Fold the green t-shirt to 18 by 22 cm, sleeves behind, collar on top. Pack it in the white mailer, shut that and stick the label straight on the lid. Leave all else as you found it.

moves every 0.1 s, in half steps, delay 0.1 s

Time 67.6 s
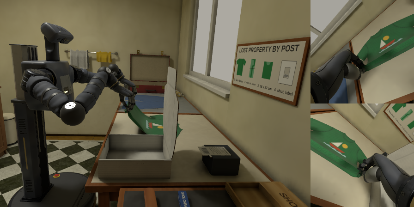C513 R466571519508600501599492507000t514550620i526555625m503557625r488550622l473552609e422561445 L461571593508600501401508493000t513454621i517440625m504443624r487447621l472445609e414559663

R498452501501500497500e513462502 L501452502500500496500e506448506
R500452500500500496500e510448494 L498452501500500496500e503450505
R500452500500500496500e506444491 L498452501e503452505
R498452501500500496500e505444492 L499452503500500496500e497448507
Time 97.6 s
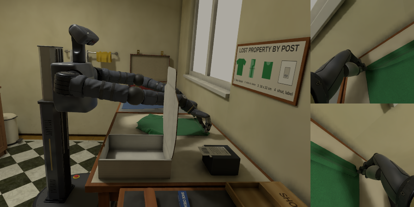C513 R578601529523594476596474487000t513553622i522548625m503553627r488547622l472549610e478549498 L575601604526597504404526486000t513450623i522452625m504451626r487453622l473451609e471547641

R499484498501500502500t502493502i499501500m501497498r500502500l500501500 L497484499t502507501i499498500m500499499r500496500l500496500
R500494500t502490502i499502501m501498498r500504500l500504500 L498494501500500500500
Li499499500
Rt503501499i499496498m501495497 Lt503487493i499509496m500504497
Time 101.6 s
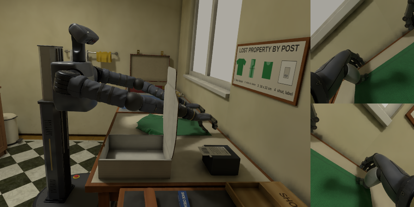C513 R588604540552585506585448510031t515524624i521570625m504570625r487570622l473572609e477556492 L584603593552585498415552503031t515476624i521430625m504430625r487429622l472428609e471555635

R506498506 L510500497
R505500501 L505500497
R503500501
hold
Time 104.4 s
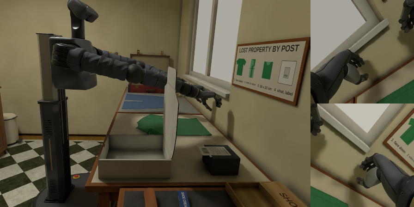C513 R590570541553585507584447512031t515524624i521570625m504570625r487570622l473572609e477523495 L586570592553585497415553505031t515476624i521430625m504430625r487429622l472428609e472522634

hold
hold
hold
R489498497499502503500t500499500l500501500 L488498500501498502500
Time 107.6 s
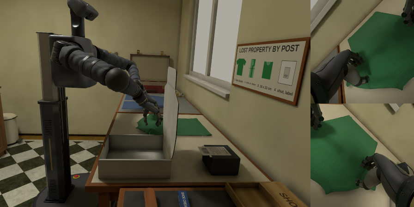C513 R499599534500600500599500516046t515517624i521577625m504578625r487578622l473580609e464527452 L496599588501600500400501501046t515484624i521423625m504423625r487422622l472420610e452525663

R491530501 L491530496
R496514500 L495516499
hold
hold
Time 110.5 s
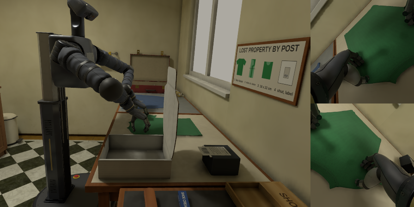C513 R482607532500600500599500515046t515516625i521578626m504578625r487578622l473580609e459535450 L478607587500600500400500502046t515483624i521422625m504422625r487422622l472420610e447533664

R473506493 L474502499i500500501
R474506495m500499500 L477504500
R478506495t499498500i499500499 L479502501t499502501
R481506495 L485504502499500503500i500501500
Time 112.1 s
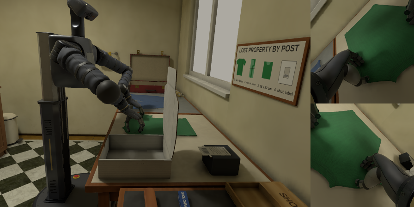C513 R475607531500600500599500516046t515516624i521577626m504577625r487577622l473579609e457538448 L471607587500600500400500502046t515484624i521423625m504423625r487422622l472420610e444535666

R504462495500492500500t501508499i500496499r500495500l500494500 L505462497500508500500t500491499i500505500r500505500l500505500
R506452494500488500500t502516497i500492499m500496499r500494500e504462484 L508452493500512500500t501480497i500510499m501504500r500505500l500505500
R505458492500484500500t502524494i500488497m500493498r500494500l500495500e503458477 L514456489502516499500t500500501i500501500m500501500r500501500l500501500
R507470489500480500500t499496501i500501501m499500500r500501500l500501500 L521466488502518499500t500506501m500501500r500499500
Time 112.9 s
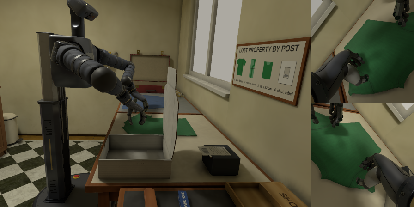C513 R478594526500600500591500541037t515521624i521573626m504574625r488574622l472576609e455524439 L479593582501600502403500524038t515480624i521426626m504427625r487426622l472424610e448526666

R509492480502468499500 L563486462505522497500t500495499i500502499r500501500
R509492480502468499500t500501500i500499500r500498500 L567488460505524497500t500499500i500501500m500501500l500501500
R509492480502466499500t500505500i500497500m500499500l500499500 L569490456504524495500t500494500i500503500r500501500
R509494480502466499500t500502500i500498500m500498500l500498500 L571490455504522495500t500500501i500501501m500501501r500502500l500502500e541480459
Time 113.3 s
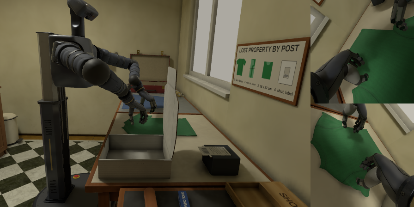C513 R479592522501600501578499562036t515522624i521572625m504573625r488572622l472575609e450517432 L493590573504600506409501541034t515477624i521429625m504428625r487427622l472425610e456522660

R509494480502466499500t500505499i500497499r500499500l500499500 L571492455504522495500t500495499i500502499m500501500e540478455
R509496480502468499500t500499500i500499500m500498500r500499500l500499500 L569494456504524495500t500501500i500501500m500502500
R508498481500468500500t500499500r500499500l500499500 L566496458504524495500i500500501
R508498481500470500500 L564498459504522495500i500499501
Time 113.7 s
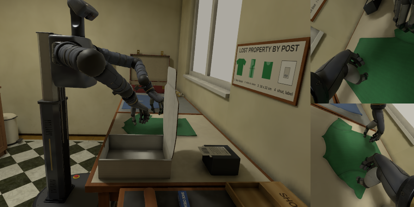C513 R481591518502600502560497580030t515525624i521569625m504570625r488571622l472573609e447509428 L509589563508599508417502556029t515474624i521431625m504429625r487429622l472427610e465518650

R509500483500470500500e507456508 L560500459503522493500
R507502484500472500500e512460512 L557502459503524493500
R506502487502474499500e518456517 L550504463503522493500e523486456
R504502488500478500500e520456521 L542504470500518493500
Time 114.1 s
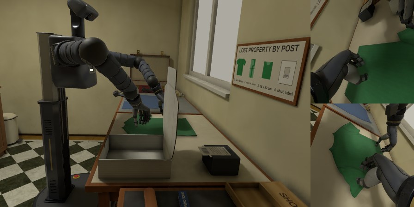C513 R483591514501600503539496592031t515524624i521569625m504570625r488571622l472573609e450497430 L523589553514599510430503571031t515476624i521430626m504430625r487429622l472427610e472515637

R504504488500480500500e517468520 L537506473501516495500
R507506489500478500500e498508497 L541510468501520495500
R508508486500474500500 L552512459500526493500
R506512482503472501500 L559514455502526492500
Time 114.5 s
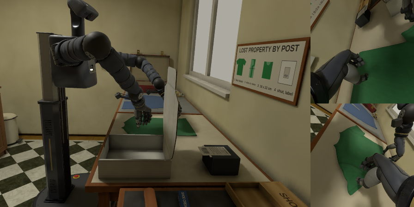C513 R485592512501600503526497596031t515524624i521569625m504570625r488571622l472573609e451495432 L532591547519598508440505580031t515476624i521430626m504430625r487429622l472427610e475514631

R506512482503472501500 L556518454502524492500
R505512485502474499500 L554518458499522491500
R504516488500476500500 L551520465500518493500
R507518489500480500500 L546524468501514495500
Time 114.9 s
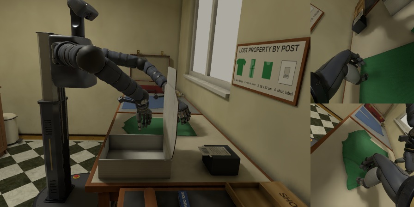C513 R486595508500600505506495600031t515524624i521569625m504570625r488571622l472573609e447506428 L544595538525597505455507589031t515476624i521430626m504430625r487429622l472427610e478516616

R507520489500484500500 L539526467500510496500
R505530490500488500500 L531534474
R503540493500492500500 L524540481501502497500
R502540496499494498500 L516538488
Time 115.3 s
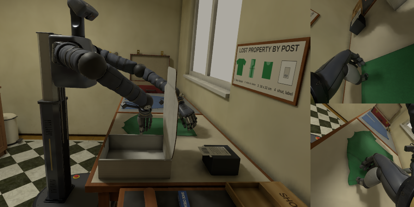C513 R487601506499600505495495600031t515524624i521569625m504570625r488571622l472573609e448512429 L552601531527596503461508592031t515476624i521430626m504430625r487429622l472427610e476527602

R501532497e508514509 L510530494
R501518497500498500500 L504520500
R500506500 L500508500
hold
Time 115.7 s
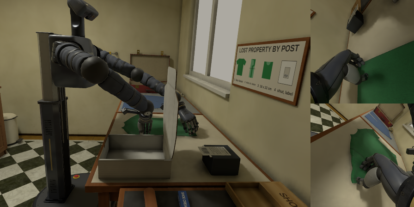C513 R487606505499600505493495600031t515524624i521569625m504570625r488571622l472573609e449515431 L554607530528596503461508592031t515476624i521430626m504430625r487429622l472427610e472533593

Lt500501500
Lt500501501
R500502500
R500506500 L501504502t500501501
R500508500
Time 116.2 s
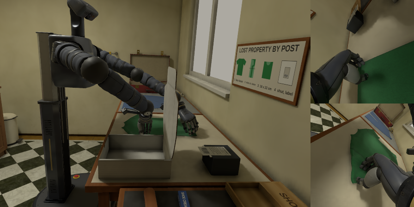C513 R487607506499600505493495600031t515524624i521569625m504570625r488571622l472573609e449516431 L554607530528596504461508592031t515476625i521430626m504430625r487429622l472427610e472533593

R500508500t500500501
Lt500502500
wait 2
Rt500499500 L503506501
hold
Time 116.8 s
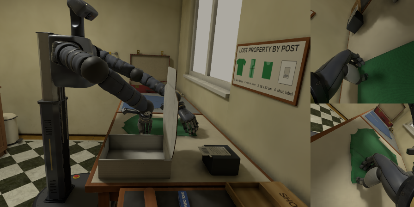C513 R487607506500600504493496600031t515524625i521569625m504570625r488571622l472573609e449516431 L554607529529596504461508592031t515476624i521430626m504430625r487429622l472427610e472534592

Lt500502500
R499506498
hold
R500508500
Rt500499500
Lt500501500
hold
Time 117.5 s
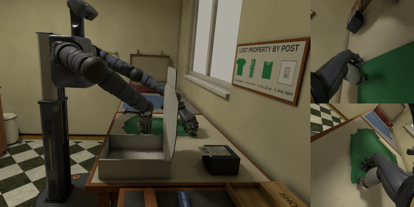C513 R487607506500600504493496600031t515523624i521569625m504570625r488571622l472573609e449516431 L554607529528596504461508592032t515477624i521430626m504430625r487429622l472427610e472534591

hold
L501506502501500502500
Rt500501500i500499500m500498500r500498500l500498500 L501506502504498502500t501500501i500502500m500501501r500502500l500501500
Rt500506499i500496499r500493500l500494500 L500506504t501494499i500505499m500501500r500507500l500507500
R498508501t501517496i500491498m500496499l500494500 Lt502481495i500512497m500505498
R499508503t503529491i500485496m500493498 L500506504t503468489i499518495m500509497r500505500l501506500
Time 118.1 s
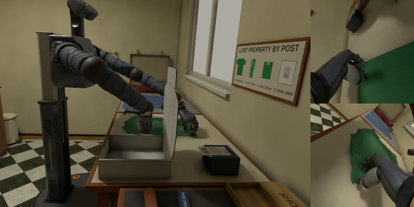C513 R487607506500600504493496600029t515524624i521568625m504568625r488568622l472570609e449516431 L554607530527596506460506591029t515475624i521432626m504430626r487432622l472429610e472533590

R499506505t504534485i499482494m500490496r500498500l500497500 L499504503t504469487i499517494m500510497r500503500l501503500
R499504503t503524488i499485495m500491497r500497500l500496500 L499504505t502482492i500512496m500508498r500504500l500504500
R499504503t503517492m500494499r500496500l500496500 L499504505t502488495i500510497m500504500r500504500l500505500
R500504504t503516493m500496500r500496500l500496500 Lt502485494i499513496m500504500r500504500
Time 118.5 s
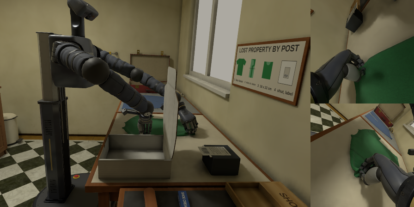C513 R487608506499600505493495600000t516547618i520559623m504559622r488563622l472565609e450516431 L554607530528596505460506591000t516455619i521441623m504440622r487438622l473436610e472534592

R500506504i500485495m500496500r500496500l500496500 L499506505501500502500t502484493i499515495m500504499r500504500l500504500
R500506504i500484495m500495499r500496500l501496500 L499508505i499516495m500505499r500504500l500504500
Rt503514494i500485495 L500510507t502486493i500516495r500503500
R499508503t503517492i499483494m501495499r500497500l500497500 L500510507t502483492i499517494m501506499r500503500l500502500
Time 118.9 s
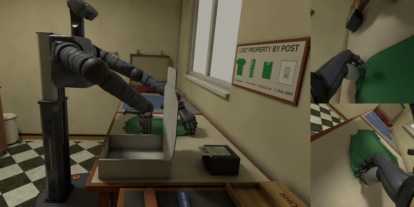C513 R487607507500600505493495600000t516547619i521559624m504556623r488557622l472559609e450516432 L554607531528596505460507591000t516455620i520441625m504442623r487444622l472442610e472533592

R499508503t503518491 L498510508t503481491i499518493m501506498l500502500
R499508505t503523488i499480492m501493498r500498500l500498500 L498512508t503476488i499521492m501508497r500502500
Rt504524487i499479491m500493497r500498500l500498500 Lt504475486i500522491r500502500l500502500
R500508504t504525486m500493497r500498500 L498512508t504474485i499523490m500509496r500502500l500502500
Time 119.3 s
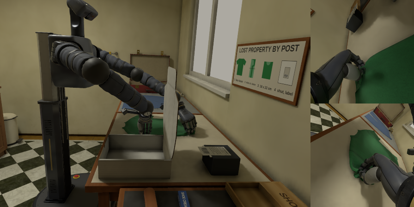C513 R487607508500600505493495600000t516547620i522558625m505555624r488555622l472556609e450516432 L554607531528596505460507591000t516455620i521442625m504443624r487446622l472444610e473533594

R499508503i495479491m500492496r500498500l500498500 L496512509t503473485i498524490m500510496r500502500l500502500
Rt503525486r500498500
Rm501492497 Lt505473484i501525489r500501500l500502499
Rl500499500 Lt505472484m501510496r500502500
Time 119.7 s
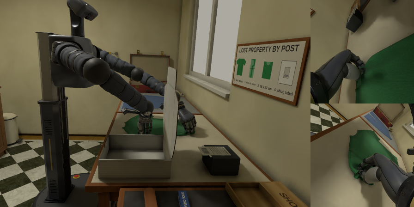C513 R487607509499600505493495600000t517548620i527555625m504554623r488552622l472554609e451517432 L553607532528596505460507591000t515454621i519442626m504444624r487448622l472446610e473533595

Rt503525485m501492496r500499500l500498500 L499510505m501510495
Rt503526485i493480491m500491496 Li499526489l500501500
Rr500499500 Lt504471483
Rr500499500 L499510503t504471483
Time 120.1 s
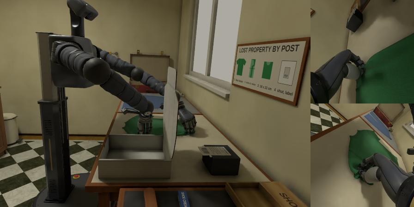C513 R487607509499600505493495600000t516549620i525556625m504554624r488551622l472552609e451516432 L553607532528596505460507591000t516454621i521442626m505445625r487450622l472448609e473533596

R503506498t506526484i499476489r500498500l500499500 L499510503m500511495r500501500
Rm502490495
Lt504470483l500501500
Rm502489495 Li497526488
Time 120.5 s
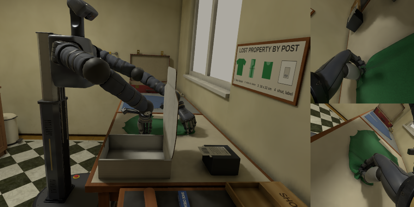C513 R487607509499600505493495600000t514549620i521557626m503555625r488549622l472551609e451516432 L553607532528596505460507591000t516455621i523443626m504446625r487451622l472449609e473533596

Lm501510495
Lt504470482m501511495r500501500
hold
Li498527488l500501500
R500504500 L501508502t505469482
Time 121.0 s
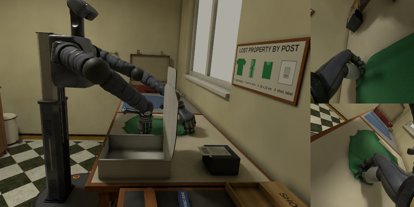C513 R487607509500600505493495600000t515549620i522557626m504555625r488549622l472551609e451516432 L553607532527596505460507591000t516454622i521443627m503446625r487452622l472450609e473533596

R500498500 L501506502
R498486501 L499502503i497527487r500501500
R499474505 L500496504t504468481e499502510
R500466507 L500488504502502499500e501502513
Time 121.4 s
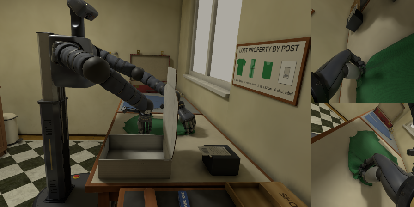C513 R487605509499600505493495600000t515549620i522557626m505555625r488549622l472551609e450515432 L553606532527596505460506592000t516455622i522443627m503446625r487453622l472451609e473532596

R499464510 L500484507t503472484i497525489e503494517
R498464513 L500482504t502479489i497521491m501508496e506488513
R497466514 L500484504t501486494i498517494m501506497
R498470515 L501486506500502500500t500488495i495515494
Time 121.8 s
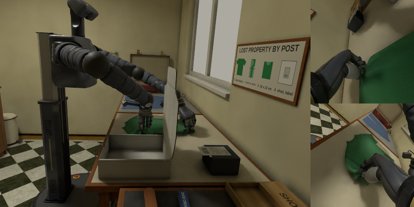C513 R487597511499600505493495600000t515549620i522557626m505555625r488549622l472551609e450511431 L553603533528596506461506592000t517454622i528446626m503447625r487453622l472451609e474532599

R498472520500502500500 L500488507i492512495
R497474523 L499488505i496514494m501505497
R497474525 L501488509m501506497
R496476528e518474515 L501490509501502502500
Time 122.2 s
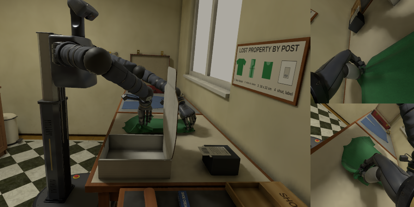C513 R486591516500600505494495600000t515549620i522557626m505555625r488549622l472551609e451507432 L553600535528596505462506592000t514454622i522444627m503445626r487453622l472451609e475530602

R495478531497502499500e520472518 L499490510
R497478534 L499492510501502502500
R497478537497502499500 L500492512
R497482537497502499500 L498494513501502502500
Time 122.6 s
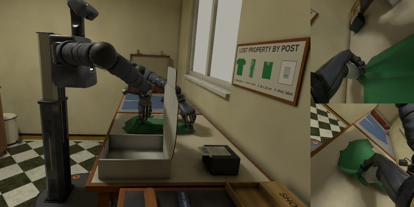C513 R485586523500600503494497600000t515549620i522557626m505555625r488549622l472551609e455503435 L553598537527596506463505593000t514454622i523445627m503445626r487453622l472451609e475528605

R494484541 L498494513
R495486543497502499500 L500494512501502502500
R498488539e525470534 L500496512
R497490530497502499500e520476530 L501498509501500502500
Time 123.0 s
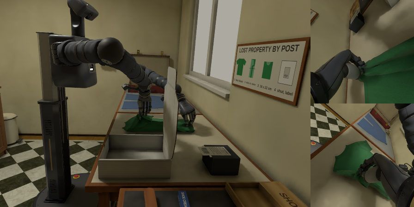C513 R485583531500600501496499600000t515549620i522557626m505555625r488549622l472551609e461498441 L553597540526596506464504593000t514454622i523445627m503445626r487453622l472451609e475528607

R497494523e514488524 L500498507
R498498513 L499498503501502502500
Rt505527484
hold
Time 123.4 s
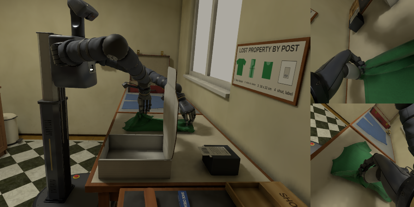C513 R484582535500600500497500600000t515549620i522557626m505555625r488549622l472551609e464495447 L553597541525597507465503593000t514454622i523445627m503445626r487453622l472451609e476528608

hold
hold
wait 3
R499500505498500501500 L499500503
R498502513 L499500505
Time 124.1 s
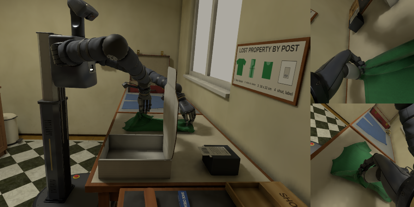C513 R484582536500600500497500600000t515549621i522557626m505555625r488549622l472551609e464495447 L553597541525597507465503594000t514454622i523445627m503445626r487453622l472451609e476528608

R498502520496500500500 L500500512497500499500
R497504525495502499500 L499500514
R498504532495502499500 L499498517497500499500
R496506533494502501500 L499498517496502500500
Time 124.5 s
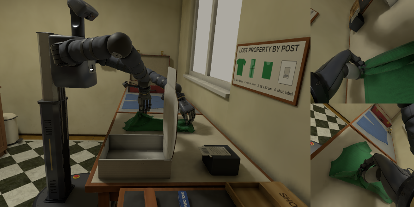C513 R484582540500600497497503600000t515549621i522557626m505555625r488549622l472551609e467493452 L553597543525597505465504593000t514454622i523445627m503445626r487453622l472451609e475528610

R496508533493502500500 L499500517496502500500
R496510533493502500500e520500544 L499500517496502500500
R496512533493502500500 L497500518496502500500
R497512530493502500500 L499500517496502500500
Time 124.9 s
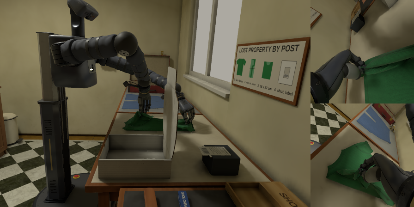C513 R483585548500600491499509600000t515549621i522557626m505555625r488549622l472551609e472491463 L553597547525597501466507594000t514454622i523445627m503445626r487453622l472451609e474529616

R499512529493500500500 L499500517496502500500
R496512528493502500500e513506537 L499500517496502500500
R495514526493502500500e511516531 L499502517496502500500
R497516525493502500500e511514538 L499502514496502500500
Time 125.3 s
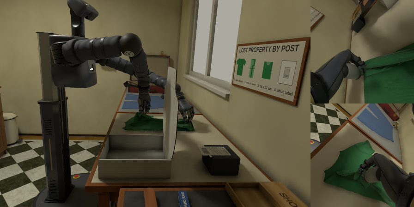C513 R482587553500599486500514599000t515549621i522557626m505555625r488549622l472551609e475491470 L553597551525597498467510594000t514454622i523445627m503445626r487453622l472451609e473531619

R498518524493502500500e510510540 L499504514495502499500
R498520524492502498500e509518534 L499504514495502499500
R497522525490502499500e509532530 L498508515496502500500
R496524524491502501500e508540528 L499510514494502501500
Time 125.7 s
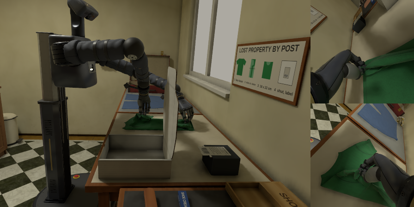C513 R482592558500598479501521598000t515549621i522557626m505555625r488549622l472551609e477494478 L552598554525597494469514594000t514454622i523445627m503445626r487453622l472451609e472533622

R496526521491502501500e507544526 L499510514493502500500
R498528520490502499500e506542525 L499512514493502500500
R497526518492500498500e502538522 L499512514496502500500
R498524515493500500500e501532521 L500512512496502500500
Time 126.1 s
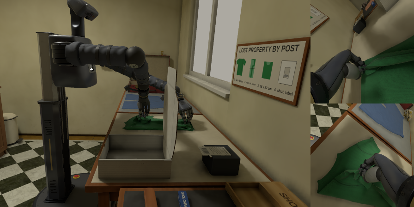C513 R481597563499596472503528596000t515549621i522557626m505555626r488549622l472551609e478503484 L552600557525596489470519594000t514454622i523445627m503445626r487453622l472451609e470536623

R500516512496502500500e500522516 L501506506
R499514505497502499500e500520512 L498506504
Re499516503 L498502501498500501500
hold
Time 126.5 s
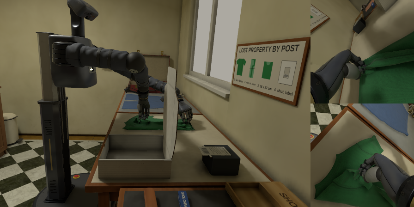C513 R481601565499595469503531595000t515549621i522557626m505555626r488549622l472551609e478509487 L552602558525596487471520594000t514454622i523445626m503445626r487453622l472451609e469538623

R500500500500500500500
hold
hold
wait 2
R499494498 L499498498
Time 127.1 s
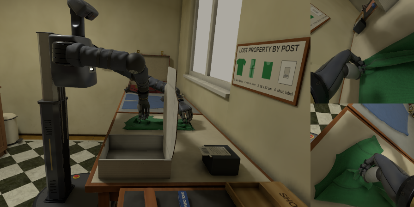C513 R481601565499595469503531595000t515549621i522557626m505555626r488549622l472551609e478510487 L552602558524596486471521593000t514454622i523445626m503445626r487453622l472451609e469538623

R500492496 L500494496501500497500
R503488493 L501490490
R502486492 L501490486
R501486490 L501490483499498498500
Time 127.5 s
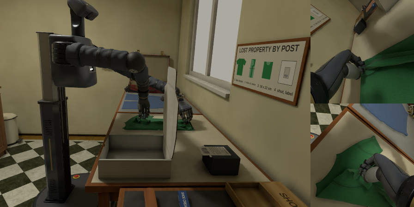C513 R481599564499595469503531595000t515549621i522557626m505555626r488549622l472551609e478509486 L552600556525596487471521593000t514454622i523445626m503445626r487453622l472451609e469538623

R500488488 L503490482498498497500
R501490490 L500492481498498497500
R501494490 L499494479498498497500
R501498490 L500498481497498495500
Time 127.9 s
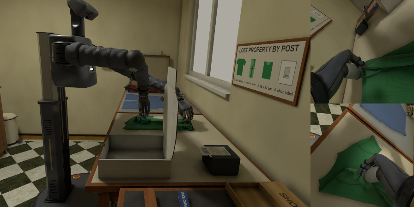C513 R482597562499595469503531595000t515549621i522557626m505555626r488549622l472551609e478507483 L553599552528595486470523593000t514454622i523445626m503445626r487453622l472451609e470537622

R501502490 L500500481495498496500
R502506492 L500504481495498496500
R502512492 L500508481495498496500
R500514493 L501510483493498497500
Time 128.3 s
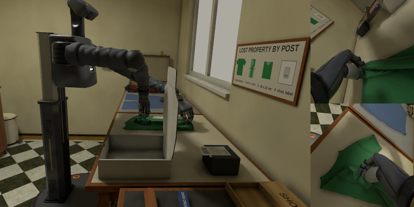C513 R482597560499595469503531595000t515549621i522557626m505555626r488549622l472551609e478507481 L553599548531594483470526592000t514454622i523445626m503445626r487453622l472451609e470539621

R499514494e498518492 L502510487495498499500
R500512496e498520492 L501508490496500498500
R501510497e498520497 L499506491496500498500
Re498514497
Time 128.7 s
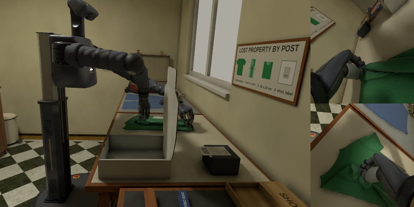C513 R482600558499595469503531595000t515549621i522557626m505555626r488549622l472551609e478510480 L553601545533592480469530590000t514454622i523445626m503445626r487453622l472451609e469542618

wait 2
R500500500
hold
R501494497
R500488496503500501500 L500496500503500501500
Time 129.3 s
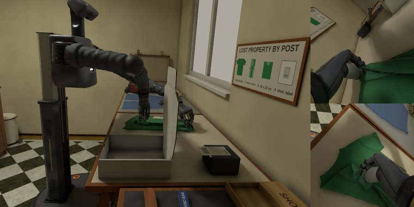C513 R482601558499595469503531595000t515549621i522557626m505555626r488549622l472551609e477512479 L553601545533592480469531590000t514454622i522445626m503445626r487453622l472451609e468542618

R500482493504498500500 L501494497505500501500e510482501
R501476490506498499500 L501492497505500501500
R502470487507500500500 L501492497504500502500
R500470484510500501500 L500492496505500501500
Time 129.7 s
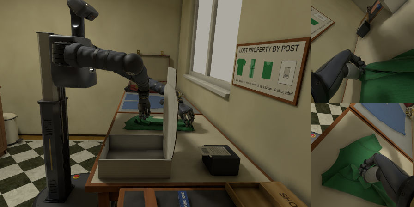C513 R482597557500596472502528596000t515549621i522557626m505555626r488549622l472551609e477511476 L553600545532593482469528591000t514454622i523445626m503445626r487453622l472451609e470540618

R500472481509498499500 L499492494507500503500
R502472480507498500500 L501490495507500503500
R502474480507500500500 L501492495507500503500
R503478477509500499500 L501490495505500501500
